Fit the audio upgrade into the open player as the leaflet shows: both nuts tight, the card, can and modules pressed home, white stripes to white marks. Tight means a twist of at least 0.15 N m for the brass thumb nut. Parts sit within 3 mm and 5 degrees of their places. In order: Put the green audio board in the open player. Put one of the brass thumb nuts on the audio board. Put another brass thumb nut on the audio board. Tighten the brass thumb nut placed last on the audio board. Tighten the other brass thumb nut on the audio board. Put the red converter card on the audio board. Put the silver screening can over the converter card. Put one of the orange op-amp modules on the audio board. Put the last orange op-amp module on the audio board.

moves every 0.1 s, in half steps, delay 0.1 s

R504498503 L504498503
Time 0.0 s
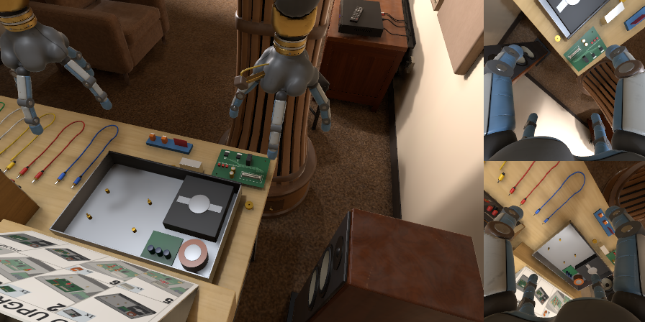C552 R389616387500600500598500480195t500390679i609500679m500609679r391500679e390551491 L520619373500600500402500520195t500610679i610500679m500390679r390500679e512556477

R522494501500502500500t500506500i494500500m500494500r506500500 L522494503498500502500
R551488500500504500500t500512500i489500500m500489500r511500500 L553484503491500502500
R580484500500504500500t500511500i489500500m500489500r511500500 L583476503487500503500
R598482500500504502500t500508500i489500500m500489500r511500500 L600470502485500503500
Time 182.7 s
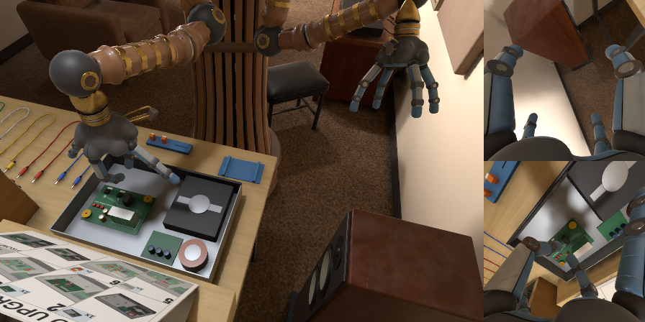C552 R424649362499600498473498404023t500478679i645500659m500521678r355500658e477601453 L603633401499582442400500501195t500610679i610500679m500390679r390500679e521626478

R517502606e567488559
R516502608e545506571
R517502606e529520578
R515502605e520522580
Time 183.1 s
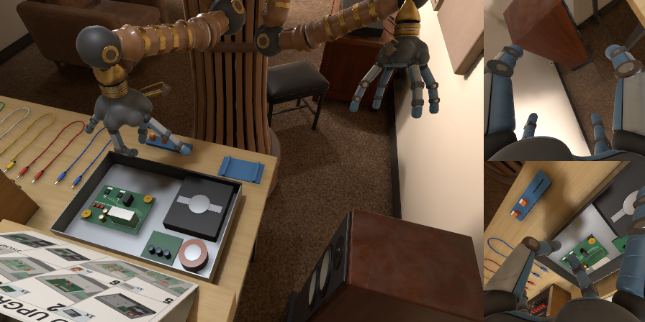C552 R428650384500600498473498404025t500478679i646500657m500522679r354500657e488602470 L604633401499582442400500501195t500610679i610500679m500390679r390500679e521626478

R514504601e518518579
R514508597e507520583
R514528589e498522587
R510552578e513506576
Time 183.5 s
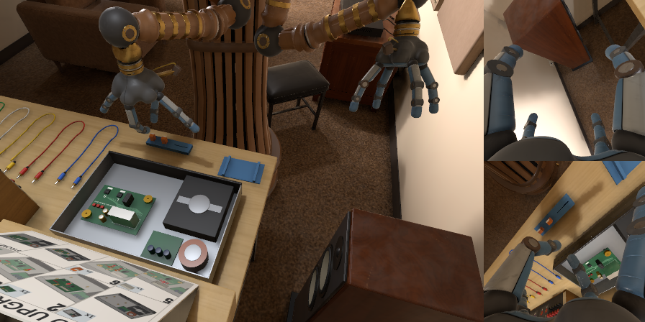C552 R431651405499600498473498404025t500478679i646500657m500522679r354500657e491607491 L603633401499582442400500501195t500610679i610500679m500390679r390500679e521626478

R507574555e520492551
R504584527502502498500
R500576510e507494508
R497560504e509494498
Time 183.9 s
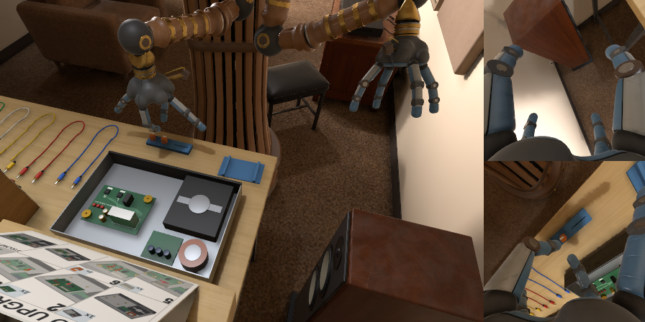C552 R433667415500600499473499404025t500478679i646500657m500522679r354500657e494605499 L604633401499582442400500501195t500610679i610500679m500390679r390500679e521626478

R497534504
R499512504
hold
hold
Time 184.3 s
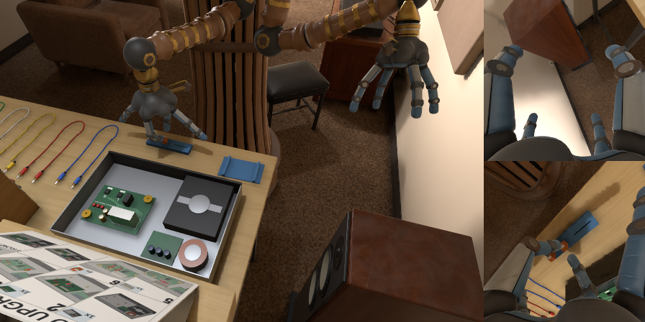C552 R433674415500600500473500404025t500478679i646500657m500522679r354500657e494605499 L603633401499582442400500501195t500610679i610500679m500390679r390500679e521626478

R494514501500502500500
R492528498500504500500
R494530499
R498524500
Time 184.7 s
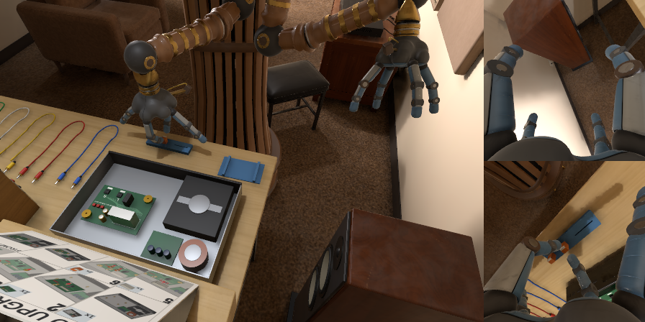C552 R432678414500600500471500404025t500478679i646500657m500522679r354500657e493606498 L603633401499582442400500501195t500610679i610500679m500390679r390500679e521626478

R500514502
hold
hold
hold
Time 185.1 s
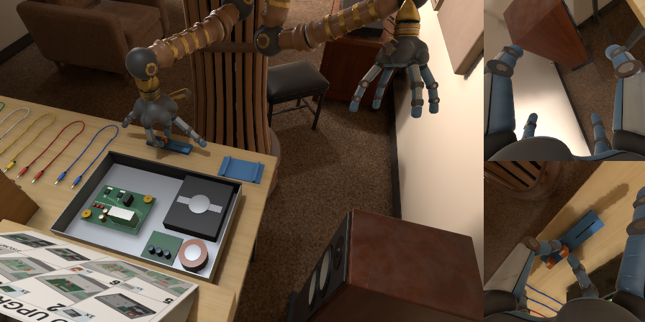C552 R432680414500600500471500404025t500478679i646500657m500522679r354500657e493606499 L603633401499582442400500501195t500610679i610500679m500390679r390500679e521626478

Rt500503500m500497500
Rt500505500m500495500
Rt500505500m500495500
Rt500506500m500495500
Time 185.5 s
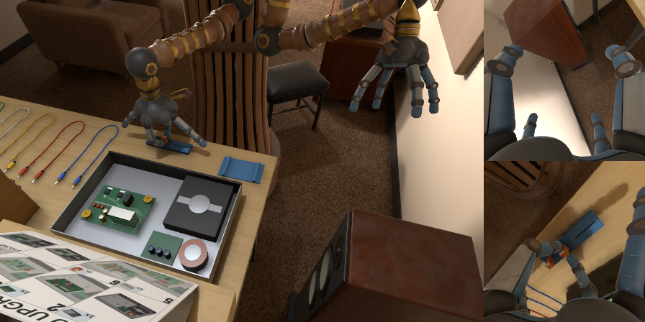C552 R432680414500600500471500404017t500482679i646500657m500518679r354500657e493606499 L603633401499582442400500501195t500610679i610500679m500390679r390500679e521626478

Rt500505500m500495500
Rm500494500
Rt500506496i499500501m500491495r501500501
Rt500517488i495500504m500476483r503500503
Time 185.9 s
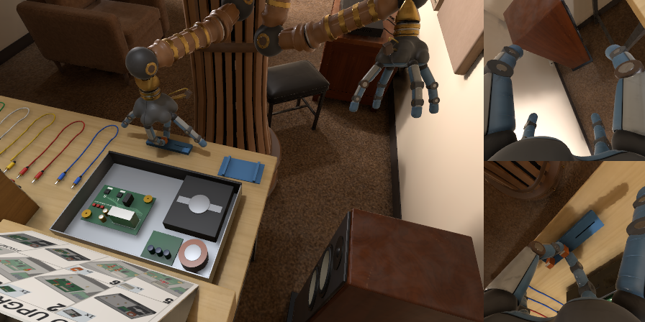C552 R432680414500600500471500404011t500485680i646500657m500516680r354500657e493606499 L603633401499582442400500501195t500610679i610500679m500390679r390500679e521626478

Rt500527480i493500506m500463470r506500505
Rt500528479i492500506m500461468r508500506
Rt500527481i492500506r508500506
R498488502i492500506r508500506
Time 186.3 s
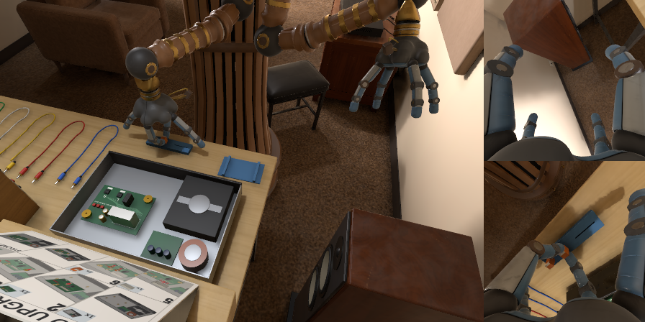C552 R432680414500600500471500404008t500487678i637500665m500514678r362500664e493606499 L603633401499582442400500501195t500610679i610500679m500390679r390500679e521626478

R498476502i492500505r508500505
R498460500i492500505r508500505
R495444493i492500505r508500505e490508490
R485436472i492500505r507500504e476516470
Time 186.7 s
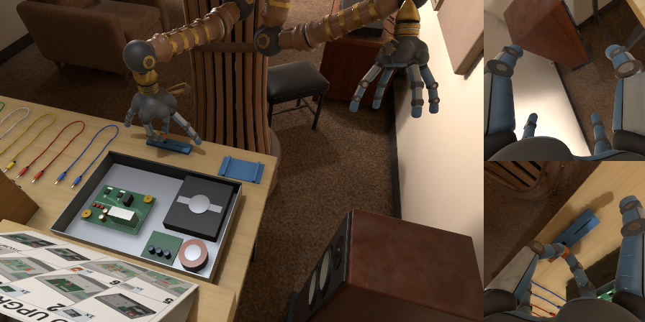C552 R432672413500600499471499404008t500487678i627500671m500514678r372500670e493606498 L604633401499582442400500501195t500610679i610500679m500390679r390500679e521626478

R478440450i491500505r507500504
R470458430i494500503r507500504
R464480417
R460494410i497500501m501461469r506500503
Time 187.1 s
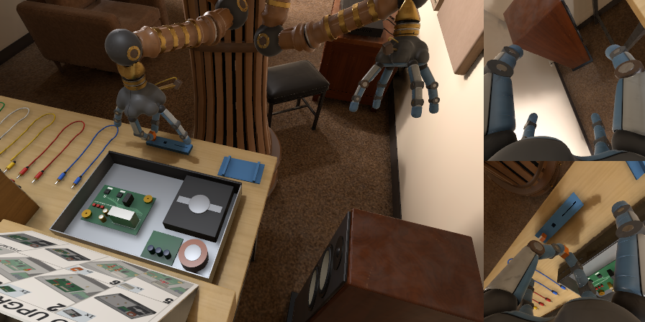C552 R426663399500600501471500404008t500487678i619500676m500514678r380500675e487608482 L603633401499582442400500501195t500610679i610500679m500390679r390500679e521626478

R460498408498498500500
R462498410
R462498410e469476412
R462500410e469470412
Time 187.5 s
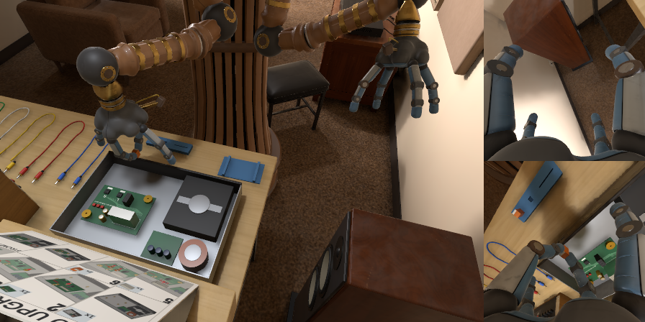C552 R418662379500600501472501404008t500487678i616500677m500514678r384500677e479605462 L603633401499582442400500501195t500610679i610500679m500390679r390500679e521626478

R464504411496498499500e465470415
R464514417
R470524428
R479532455
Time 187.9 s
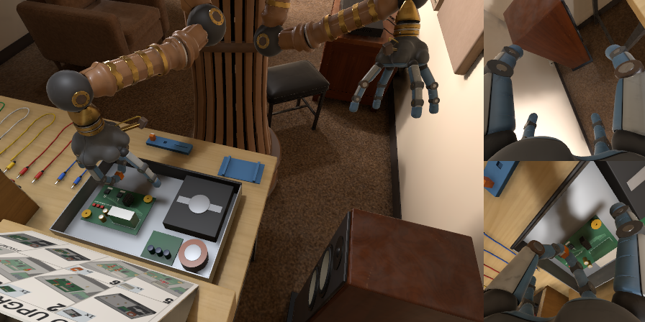C552 R411665360501600501473502404008t500487678i616500677m500514678r384500677e470599445 L603633401499582442400500501195t500610679i610500679m500390679r390500679e521626478

R488536477
R497528493
R500516500
R500508500
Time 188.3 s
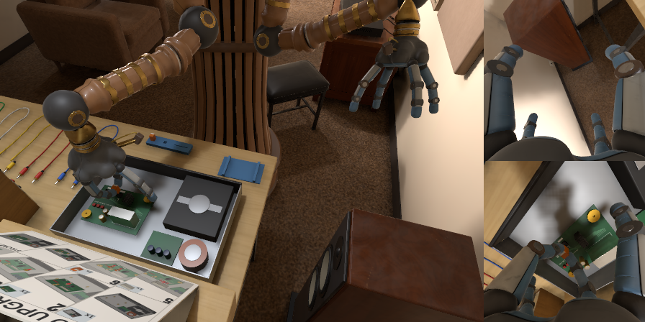C552 R410671357501600500473500404008t500487678i616500677m500514678r384500677e468600444 L603633401499582442400500501195t500610679i610500679m500390679r390500679e521626478

R498504502
hold
hold
hold
R500502502498498502500
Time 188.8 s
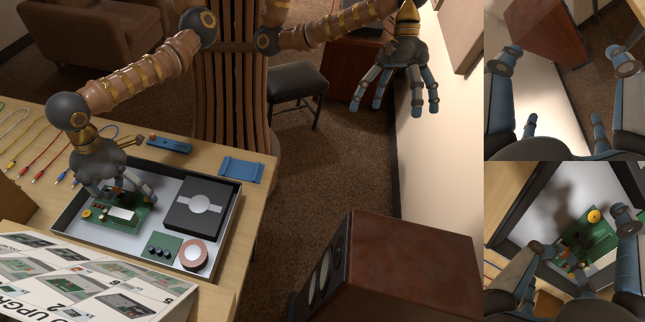C552 R410672357500600500473500404008t500487678i616500677m500514678r384500677e468600444 L603633401499582442400500501195t500610679i610500679m500390679r390500679e521626478

R501506504495496503500
R501508504
R500506502
R500506500
